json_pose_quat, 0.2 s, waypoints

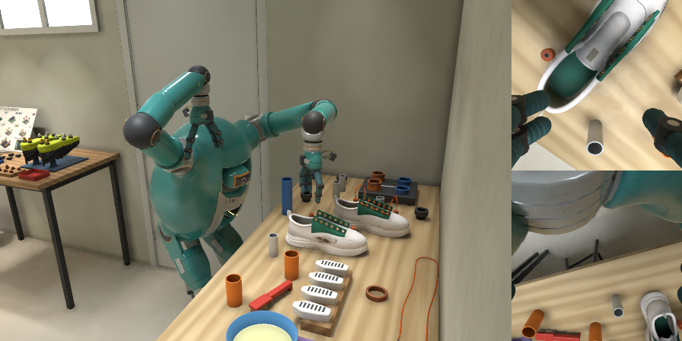R 180 -199 344, 0 0 -100, 0 100 0, 126, tips 0 -75 146, 12 74 147, -12 74 147. L 496 -41 202, -1 -1 -100, 79 -61 0, 73, tips 0 46 145, 12 -44 147, -12 -44 146. Base. Camera 1094 -1133 710, -57 76 -32, 80 59 -3
{"right": {"position": [0.180, -0.199, 0.344], "rotation": [0.002, 0.001, 1.000, -0.001], "gripper": 0.126, "thumb": [0.000, -0.075, 0.146], "index": [0.012, 0.074, 0.147], "middle": [-0.012, 0.074, 0.147]}, "left": {"position": [0.496, -0.041, 0.202], "rotation": [0.000, 0.897, 0.443, -0.006], "gripper": 0.073, "thumb": [0.000, 0.046, 0.145], "index": [0.012, -0.044, 0.147], "middle": [-0.012, -0.044, 0.146]}, "base": [0.000, 0.000, 0.000]}

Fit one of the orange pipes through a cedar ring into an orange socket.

{"right": {"position": [0.180, -0.200, 0.344], "rotation": [0.002, 0.001, 1.000, 0.000]}, "left": {"rotation": [0.000, 0.897, 0.443, -0.005], "index": [0.012, -0.045, 0.147], "middle": [-0.012, -0.045, 0.146]}, "base": [0.026, -0.031, -0.084]}
